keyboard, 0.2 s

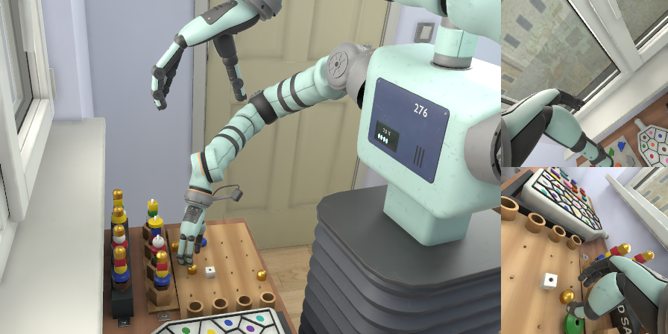R -82 650 832, 0 100 0, -34 0 -94, 36, tips 13 15 104, 20 64 105, 5 63 105. L -45 175 528, 0 100 0, 93 0 37, 81, tips 13 10 103, 18 -89 104, 3 -90 105. Base. Camera 705, 3 45 89, 100 -8 0

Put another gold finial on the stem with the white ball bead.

R> f3
